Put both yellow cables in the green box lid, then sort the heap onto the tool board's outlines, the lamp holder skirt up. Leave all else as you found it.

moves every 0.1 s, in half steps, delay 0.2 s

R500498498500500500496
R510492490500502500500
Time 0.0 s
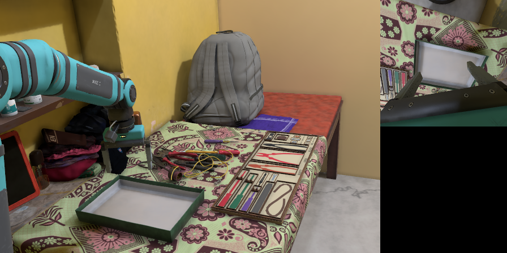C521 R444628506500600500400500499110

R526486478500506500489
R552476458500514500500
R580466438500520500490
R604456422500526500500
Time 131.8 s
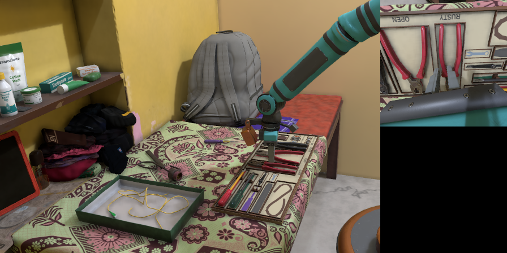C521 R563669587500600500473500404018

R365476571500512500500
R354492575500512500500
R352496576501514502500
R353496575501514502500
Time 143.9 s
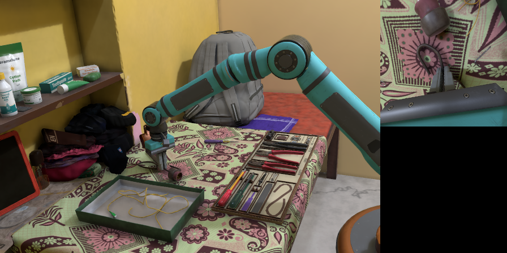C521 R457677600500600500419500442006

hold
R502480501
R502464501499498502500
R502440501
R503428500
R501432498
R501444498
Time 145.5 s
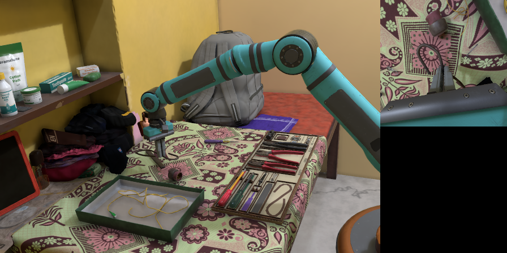C521 R458662600500600500420500441006

R617484427500448500500
R633490415500440500500
R640494410500438500500
R642496409500436500500
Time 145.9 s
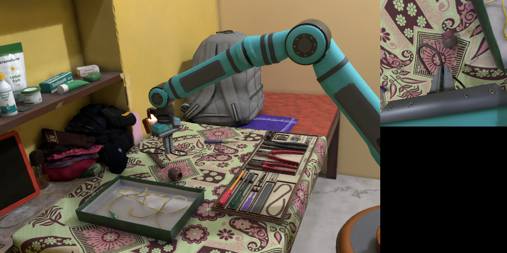C521 R471658592499600500434500425006

R644496409500436500500
R645496410500436500500
R646496410499436498500
R645496409499436498500
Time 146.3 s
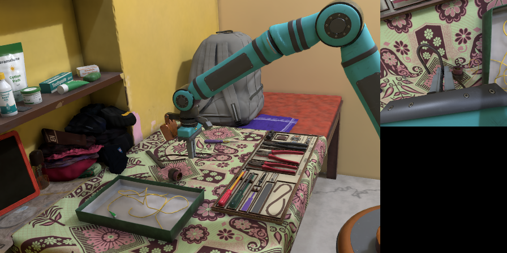C521 R491658579499600500461500408006

R644496409500434498500
R644496407500434500500
R643496408500436500500
R644496409500436500500
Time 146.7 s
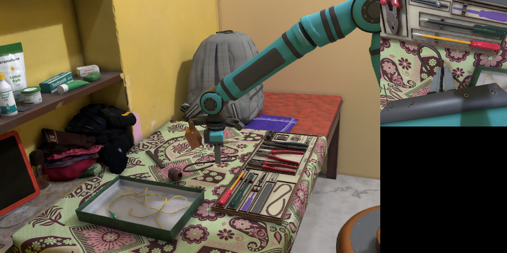C521 R515657564500600500497500400006

R644496410500436500500
R643498410500436500500
R638504411500438500500
R628514419498442499500
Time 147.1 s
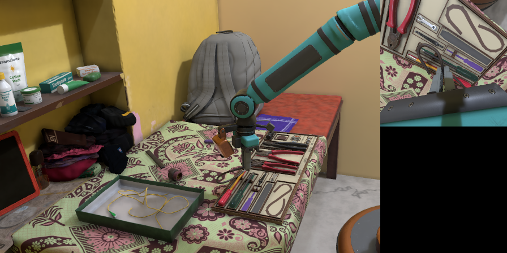C521 R538657549499600501534501406006

R599536437498456499500
R565554460498472499500
R532564479498486499500
R513560491
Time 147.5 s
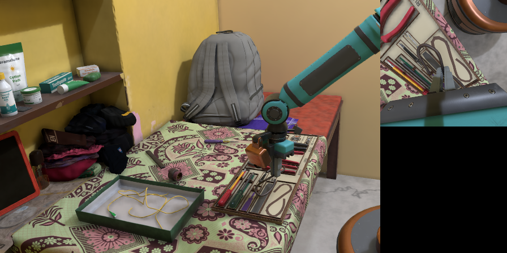C521 R559660536499600500563501422006

R505546497
R504532498
R501522499
R500518500
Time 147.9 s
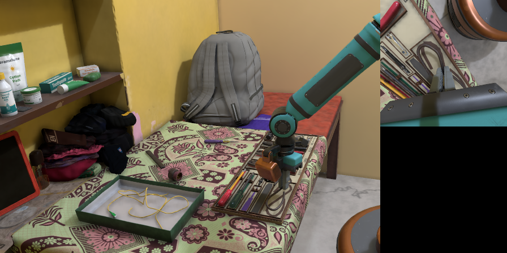C521 R563671533500600500567500426006

R500512500
hold
hold
hold
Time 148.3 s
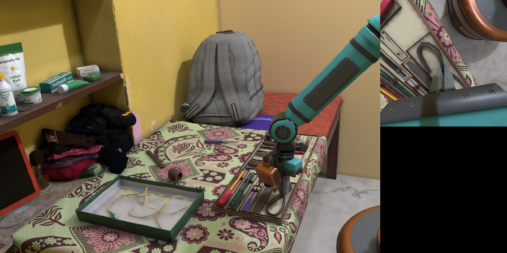C521 R563674533500600500567500426006

R501498499500500500510
R501498499500500500507
hold
hold
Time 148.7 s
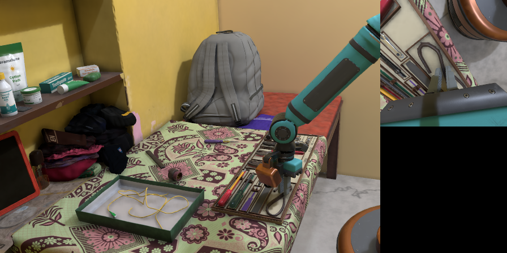C521 R563674533500600500567500426014

R503494500
R503478500
R500458506500498500500
R497450536500488500500
R495456574501474499500
R493472615501460499500
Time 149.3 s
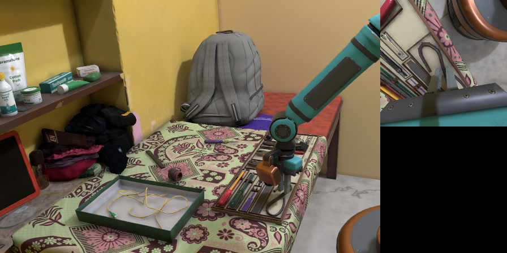C521 R563671534500600500568500427013

R494488637500452500503
R495506634501454502500
R495522616501460502500
R497534576503472501500
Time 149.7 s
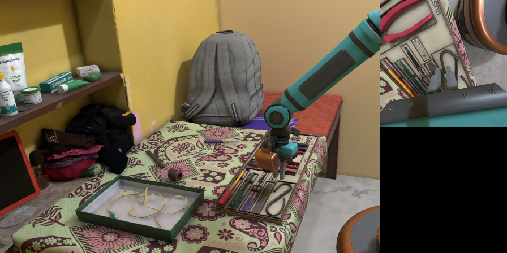C521 R562666548500600500580500440016

R498540540
R500538513502494499500
R502530504
R502518499
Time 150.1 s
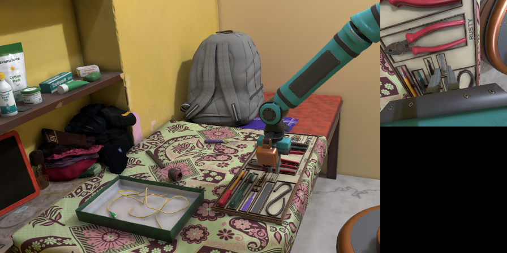C521 R561671564500600499590500456016

R502508499500500500497
R502500499500500500496
R502498499500500500497
hold
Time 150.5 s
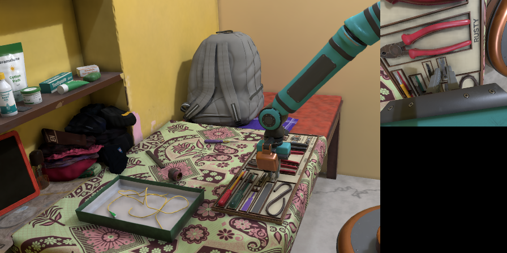C521 R561675564500600500590500456013

R502498499500500500497
hold
R502498499501500502497
R501498497
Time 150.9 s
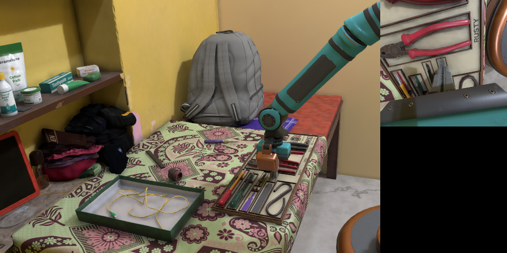C521 R561675564500600500590500456003

R500498496
R499498494
R499498494
R499498494
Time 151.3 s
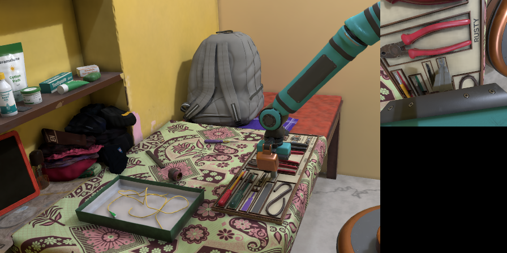C521 R561675564499600500590501456000

hold
hold
hold
hold
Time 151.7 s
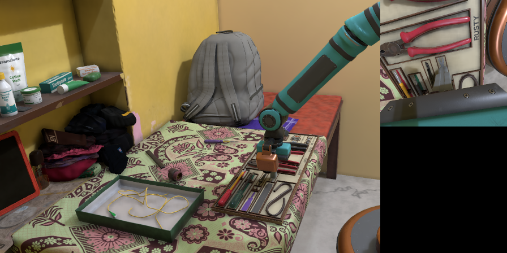C521 R561675563499600500590501456000

hold
R501498497499500498500
R500498496
hold
hold
